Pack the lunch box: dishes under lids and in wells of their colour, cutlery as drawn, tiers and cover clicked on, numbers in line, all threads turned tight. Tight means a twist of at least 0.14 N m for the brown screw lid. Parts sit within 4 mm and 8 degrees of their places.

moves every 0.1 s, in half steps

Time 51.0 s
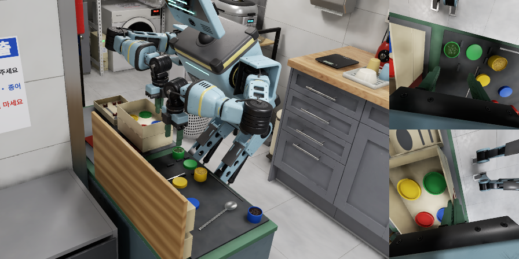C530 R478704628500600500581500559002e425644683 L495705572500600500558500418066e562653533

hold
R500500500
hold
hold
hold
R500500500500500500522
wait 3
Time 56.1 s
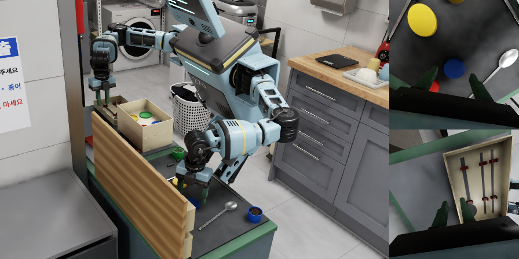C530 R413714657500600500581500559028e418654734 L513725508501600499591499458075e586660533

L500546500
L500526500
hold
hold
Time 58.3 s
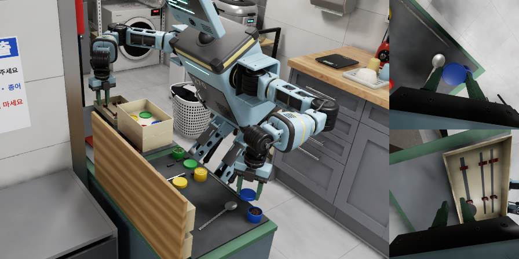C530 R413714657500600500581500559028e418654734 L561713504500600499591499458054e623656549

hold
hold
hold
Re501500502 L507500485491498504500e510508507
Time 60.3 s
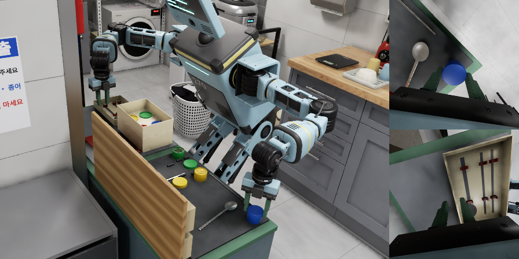C530 R413714657500600500581500559028e418653734 L565722494500600498591499459054e621657548

L500514500
L500518500500500500500
L500524500
L500524500
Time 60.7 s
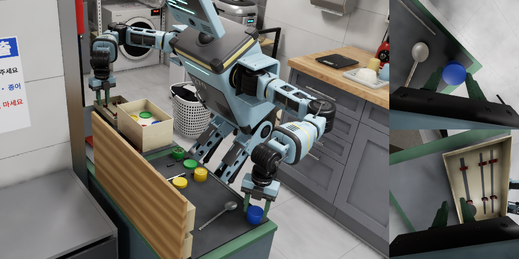C530 R413714657500600500581500559028e418653734 L565723494501600499591499459054e620657547

hold
hold
L493504510
L482486523
L462470547500504500500
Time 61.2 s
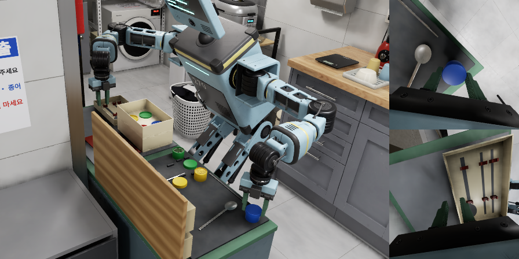C530 R413714657500600500581500559028e418653734 L564722496501600499591499459054e621657547

L447460570
L434460586500506500500
L429464593501506502500
L426468597501506502500
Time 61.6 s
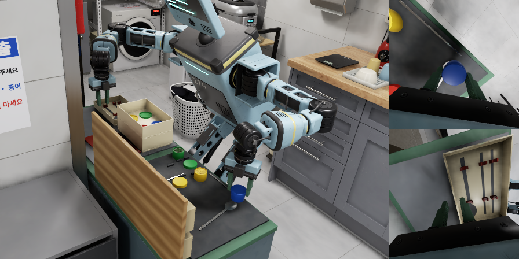C530 R413714657500600500581500559028e418653734 L551714513500600498589499455054e620656547

L426468597502506499500
L426468597502506499500
L426468597501506502500
Re498500501 L426468597501508502500e438492468
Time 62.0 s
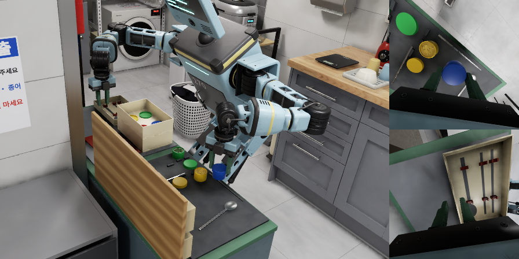C530 R413714657500600500581500559028e418653734 L537708531501600499588499452054e612656542

L426468597e426488465
L425466595502506499500e413484464
L426470597502508499500e401484468
L426468597e393480473
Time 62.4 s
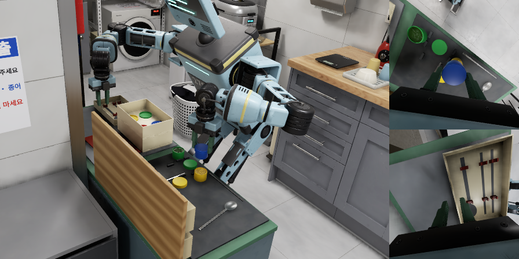C530 R413714657500600500581500559028e418653734 L520700555501600498585499447054e594653535

L426468597501506502500e384478482
L426468597501506502500e377474489
L425468595500506500500
L427468594502506499500
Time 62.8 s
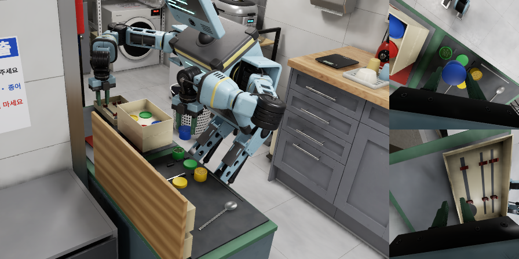C530 R413714657500600500581500559028e418653734 L504693575500600498583499444054e567648533

L426468597502506499500
L426474597501506502500e378468535
L426480597501508502500
L429488593
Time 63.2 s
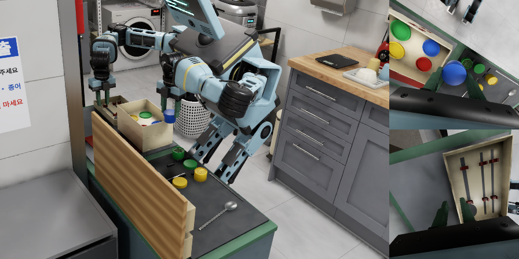C530 R413714657500600500581500559028e418654734 L489688596501600499580499440054e540642540

L432494588501506502500
L449502566
L469502542500504500500e458490530
L485502520e480490517
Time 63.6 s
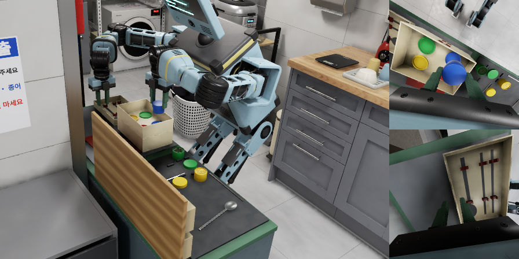C530 R413714657500600500581500559028e418654734 L478687611501600499578499437054e524640550

Le493498505
hold
hold
hold
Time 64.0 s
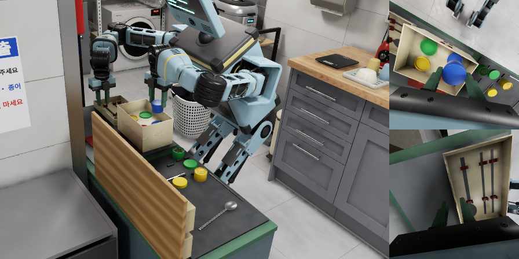C530 R413714657500600500581500559028e418653734 L477688612500600499577499437054e523640551

hold
L500510497
L502526496
L502550496
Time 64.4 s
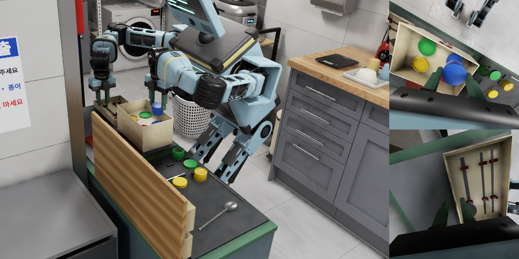C530 R413714657500600500581500559028e418653734 L477690611500600499577499437054e523641550

L502564496500500503500
L502562499
L500548500
L500530500
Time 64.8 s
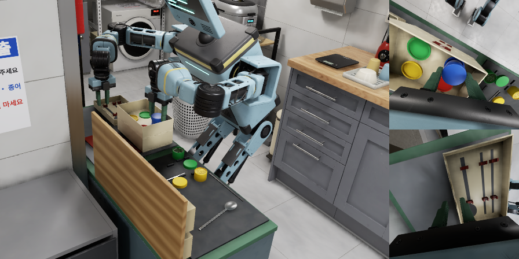C530 R413714657500600500581500559028e418653734 L477703611499600499577500437054e523649549

L500516500e498504501
Le500498500
hold
hold
L500502500
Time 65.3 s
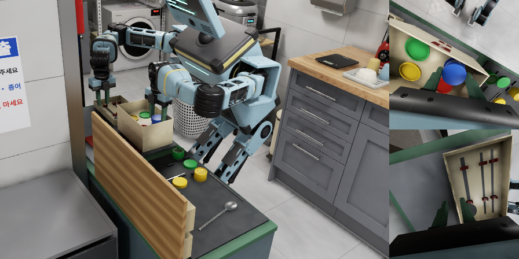C530 R413714657500600500581500559028e418653734 L477704611499600499577500437054e523649549

L500502500500500500512
hold
hold
hold
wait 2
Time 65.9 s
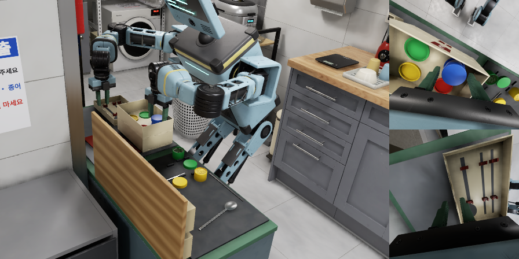C530 R413714657500600500581500559028e418653734 L477705611499600499577500437066e523649549

L499480498
L502460496500496500500
L516444481500486500500
L534442461500474500500e549464475
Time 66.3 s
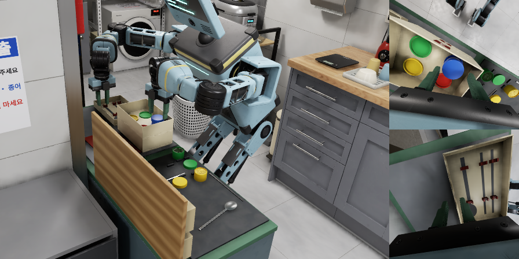C530 R413714657500600500581500559028e418653734 L478699610499600499579500438066e525646548

L552460436502456499500e577472460
L569488414502442499500
L576520407502438499500
L574540411502440499500
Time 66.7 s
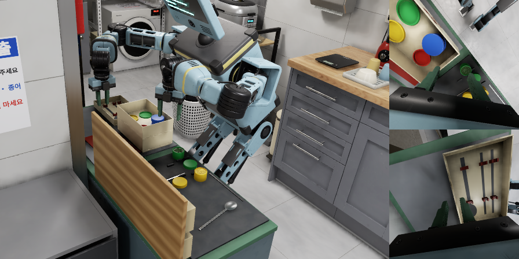C530 R413714657500600500581500559028e418654734 L490693595499600499595500469066e546644538

Re501500502 L570562416500446497500e614536468
L566572421499456498500e613534479
L561578424500470500500
L559574431500484500500
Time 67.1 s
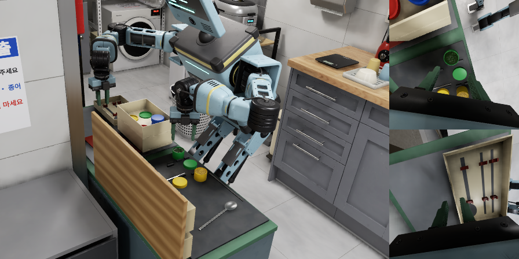C530 R413714657500600500581500559028e418654734 L506709575500600500600500507066e570652532

L545554446499494498500
L529534465
L513518484
hold
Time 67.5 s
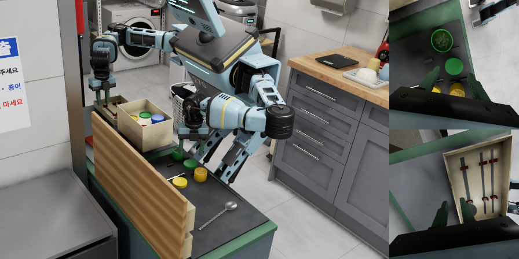C530 R413714657500600500581500559028e418654734 L513717567501600500599499510066e582657533

hold
hold
hold
L500514500500500500506
L500530500
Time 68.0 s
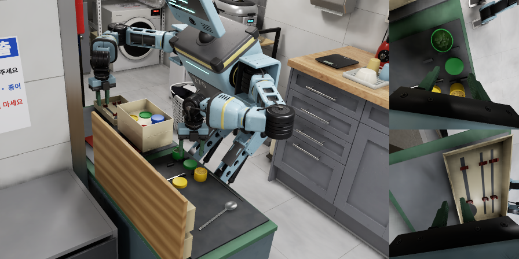C530 R413714657500600500581500559028e418654734 L513717567501600500599499510066e582657533

L500548500
L500556500
L500544500
L500524500
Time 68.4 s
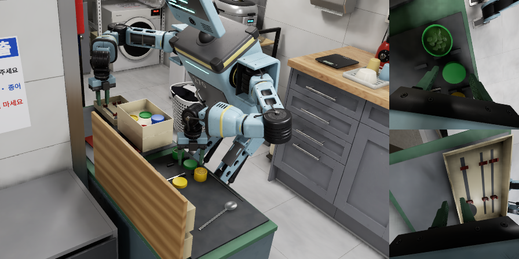C530 R413714657500600500581500559028e418654734 L513728567501600500599499510072e581661533

L500510500
hold
hold
hold
L500498500498500501460
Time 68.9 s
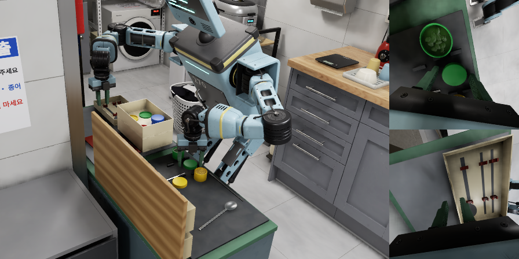C530 R413714657500600500581500559028e418654734 L513729567501600500600499510072e581662533

L500498500498500501460
L500500500500500500460
L500500500500500500460
L500500500500500500490
L500500500500500500490
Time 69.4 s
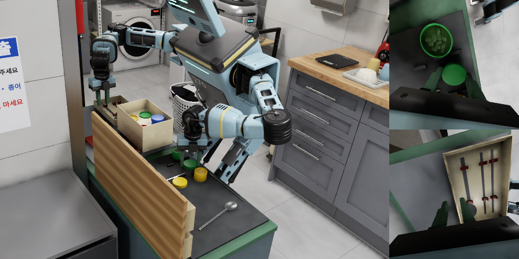C530 R413714657500600500581500559028e418654734 L513729567500600499599500510053e581662533

L498492501500500500490
L496476505
L488454518e480480497
L477436536e458468496
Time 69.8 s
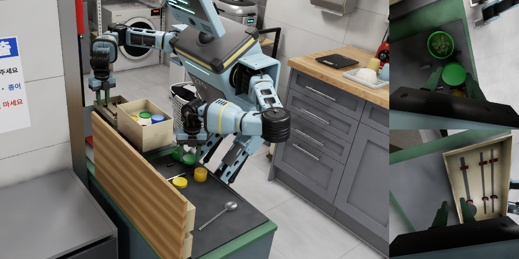C530 R413714657500600500581500559028e418654734 L511723569500600499599500510053e579660533

L463434556502500499500
L452448574
L453468572
L465482554500500500500
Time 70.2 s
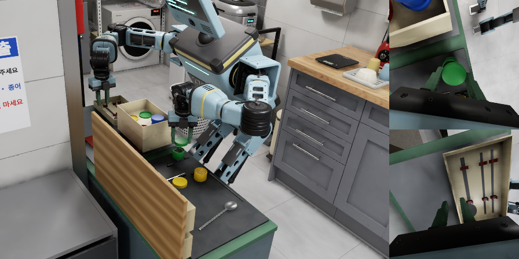C530 R413714657500600500581500559028e418654734 L502713584501600499600499510053e562655533

L479492532
hold
hold
hold
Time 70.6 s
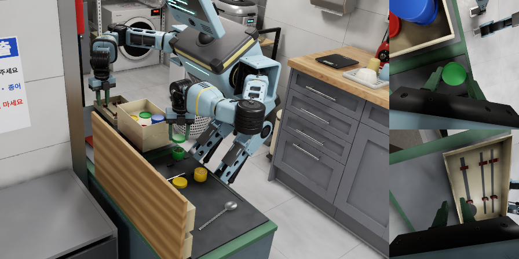C530 R413714657500600500581500559028e418654734 L500712586500600499599500510053e557654534

hold
L500512490487500499500
L502522482477500499500
L502526482476500497500
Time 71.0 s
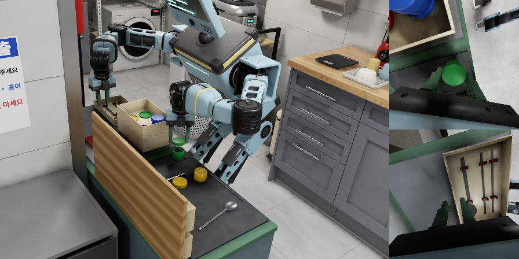C530 R413714657500600500581500559028e418654734 L500715584501599489599500510053e554655534

L502526486483500497500
L501526492492500499500
L500522497
L500516497
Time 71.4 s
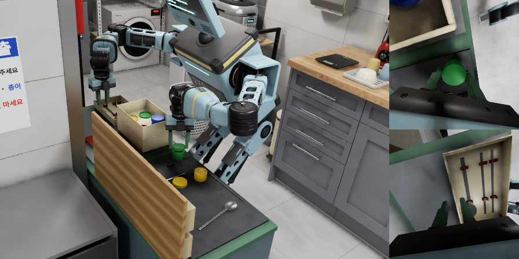C530 R413714657500600500581500559028e418654734 L501720582502599483599500510053e552657535

L500508497
L501502492
L501500487
L500502490508500501500e524498495
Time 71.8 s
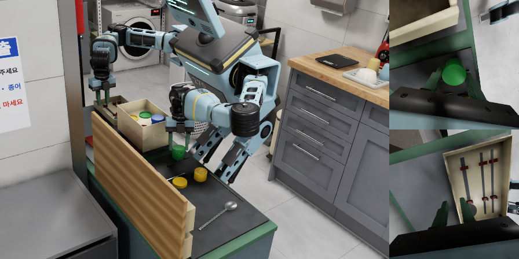C530 R413714657500600500581500559028e418654734 L501721581501599484600500510053e553657534

L501504494518500502500e534496493
L500506497521500502500
L502506499521500502500
L502510499513500501500
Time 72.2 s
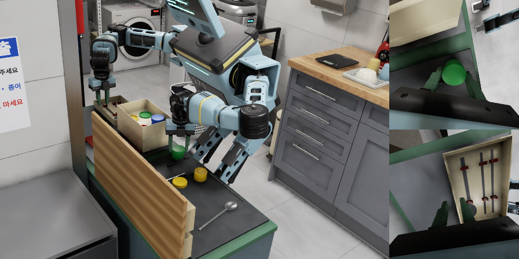C530 R413714657500600500581500559028e418654734 L501722581500600500600500510053e561658533

L502514499
L502518499
L502520496
L504520495
L504520495
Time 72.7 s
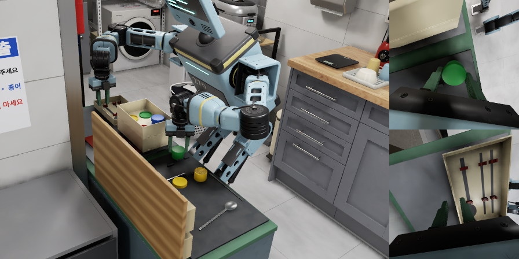C530 R413714657500600500581500559028e418654734 L500723581500600500600500510053e561659533

hold
hold
L502492499
L498462501500502500500
L489424513500506500500
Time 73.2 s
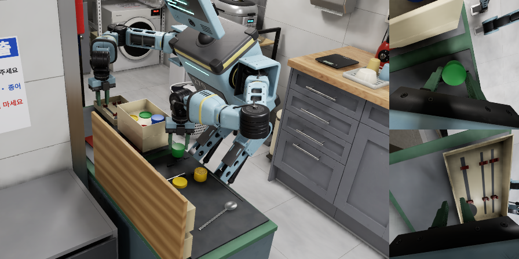C530 R413714657500600500581500559028e418654734 L500717581500600500600500509053e561657533

L479400530498512501500
Re500498500 L470390541500518500500e450442513
Re500500500 L465392547500520500500e441438520
L457406557500524500500e426444528
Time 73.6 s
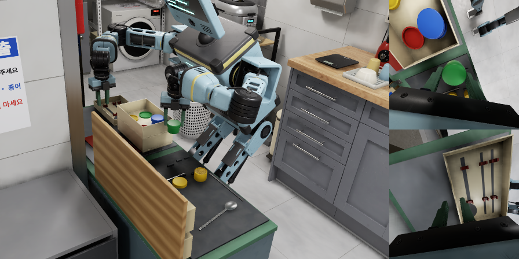C530 R413714657500600500581500559028e418654734 L494695590499600500600501496053e552646536

L452426566500530500500e417458535
L441454579500536500500e405466546
L432480590502540499500e395484555
L425498598500544500500e389492569
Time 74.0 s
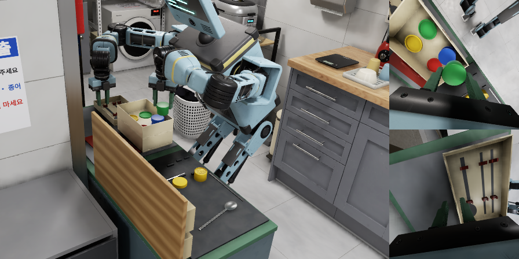C530 R413714657500600500581500559028e418654734 L481686608501600500595500469053e531639545

L423504599501544502500e397496576
L426506597501542502500
L433506589501540502500
L450506568500530500500
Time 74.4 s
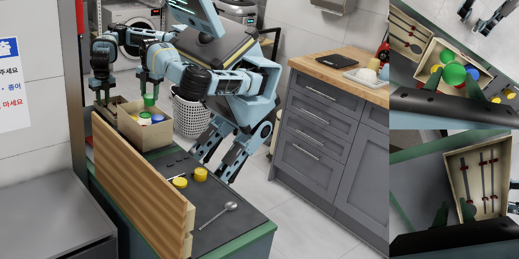C530 R413714657500600500581500559028e418654734 L466687628501600500581499441053e511639562

L467504543500520500500
L484502519501510502500
hold
L499498498
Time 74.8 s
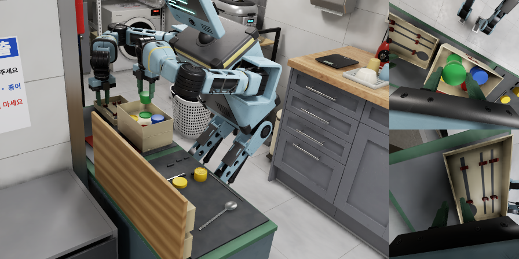C530 R413714657500600500581500559028e418654734 L463688632501600500577500436053e506640568

hold
hold
L500500500
L500502500
L500512500
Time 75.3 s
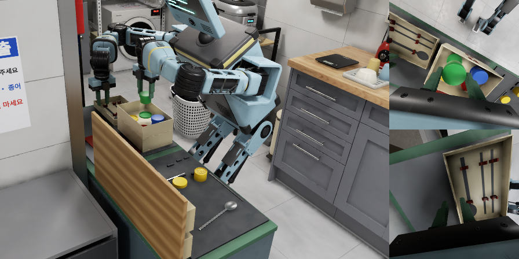C530 R413714657500600500581500559028e418654734 L463688632500600501577500436053e506640568

L502526499
L500548497e498520497
L500566497e500530493
L500562500e496532498
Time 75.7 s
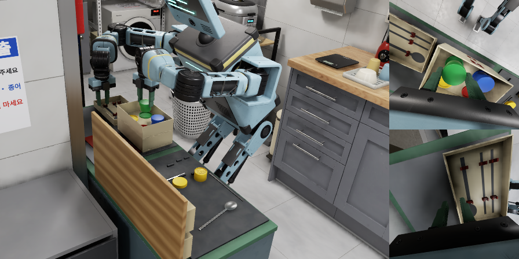C530 R413714657500600500581500559028e418654734 L463699631501600501577500436053e506644567

L500548500e496526501
L500530500e500510497
L502516499e498506501
L500504500
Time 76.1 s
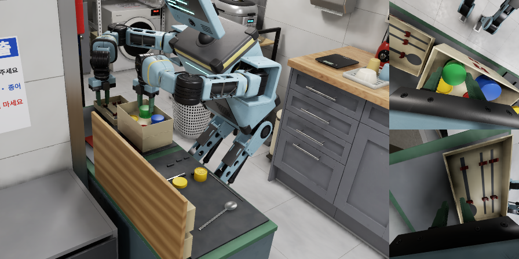C530 R413714657500600500581500559028e418654734 L463704632500600500577500436053e506648567

hold
hold
L500500500
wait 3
L500500500500500500512
hold
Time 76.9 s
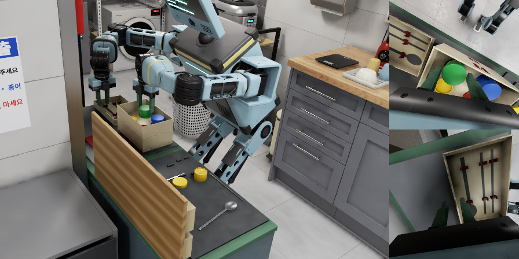C530 R413714657500600500581500559028e418654734 L463704632500600500577500436065e506648567

hold
hold
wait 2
L500482500
L502460496500498500500
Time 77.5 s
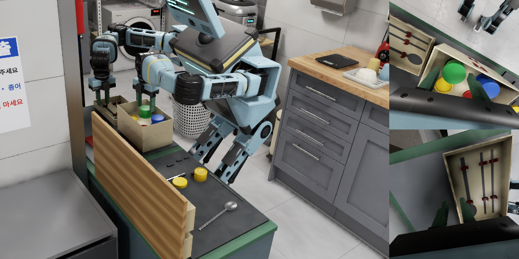C530 R413714657500600500581500559028e418654734 L463703632500600501577500436065e506647567

L509444479500490500500
L521440453500480500500
L535456421500468500500e559472441
L545478397500456500500e579486424
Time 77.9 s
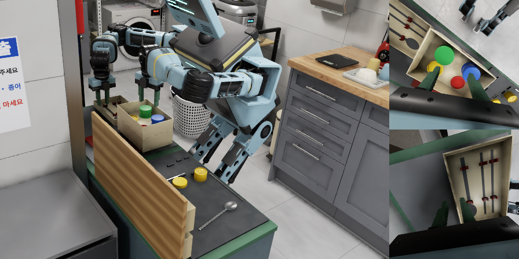C530 R413714657500600500581500559028e418654734 L467692622500600500585500448065e513641559

L550492384499450498500e590494423
L552500380499450498500
L553508381499450498500
L551514382500450500500
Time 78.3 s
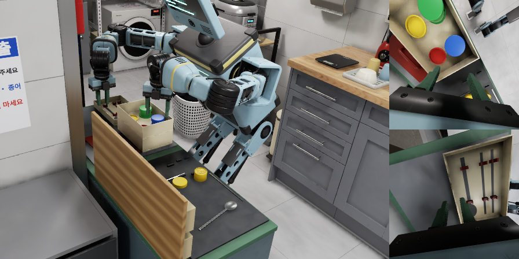C530 R413714657500600500581500559028e418654734 L479692594500600500599500487065e534642543

L550530384499450498500e603522451
L549544386499452498500e600524461
L547552390499454498500e595526472
L548554392499458498500e593532478
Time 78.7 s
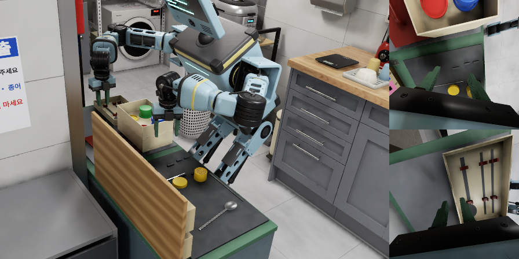C530 R413714657500600500581500559028e418654734 L489702569501600500597499522065e556648534

L547550390498468501500e588530486
L549554389498478501500e583528492
L547554393e576522497
L542550401e562518500
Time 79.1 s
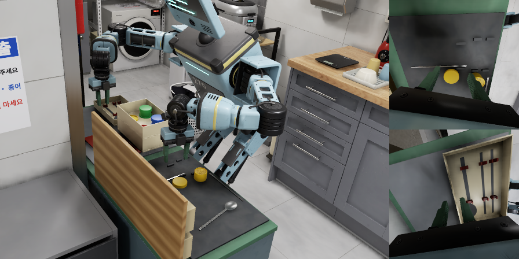C530 R413714657500600500581500559028e418654734 L499713546500600500594500535065e574654532

L533536425
L521524451
L508510477
hold
